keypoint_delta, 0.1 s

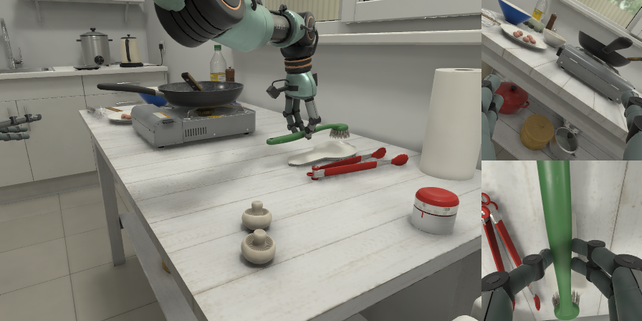R 150 208 812, 14 98 13, -47 -4 88, 16, tips 0 -17 145, 12 16 146, -12 16 146. L -599 218 945, 69 7 72, 67 -44 -60, 126, tips 0 75 145, 12 -74 147, -12 -74 147. Camera 1093, 0 33 94, 100 1 0

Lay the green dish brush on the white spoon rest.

R501502502496499514510500488t500521490i500483493m500484493 L500500499500499501500499501
